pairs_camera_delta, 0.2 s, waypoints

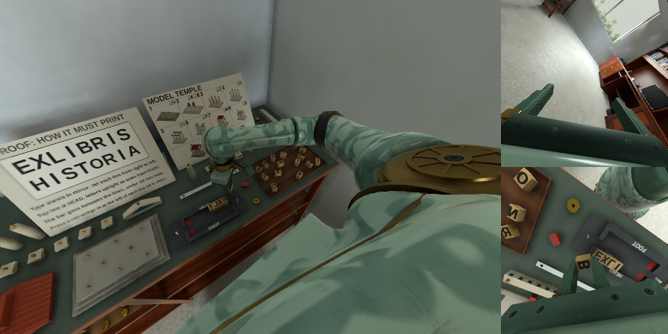R -78 67 592, 1 63 78, -23 76 -61, 25. L -239 771 350, 29 88 -39, -66 -11 -75, 110. Base. Head -38 51. Camera 1382, 0 -63 -78

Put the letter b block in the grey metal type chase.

R: position x=-37 y=+24 z=-20 rotation rx=-0.5 ry=-13.9 rz=-16.4 grip=-9 | L: position x=+0 y=+0 z=+0 | base forward=+0 left=+1 turn_left=+0.0 | head pan=+0.9 tilt=+0.5
